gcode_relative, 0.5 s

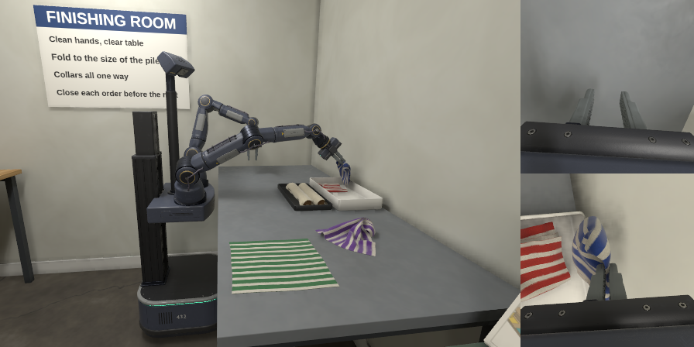R 826 -193 154, 74 -1 -67, 67 0 74, 5. L 416 214 101, 0 -1 -100, -100 0 0, 36. Base. Camera 206 -1507 401, 15 96 -22, 99 -15 1

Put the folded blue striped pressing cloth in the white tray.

T1 G91 G1 X-5.7 Y-7.7 Z-12.6 A-0.1 B1.2 C9.3 S6.2
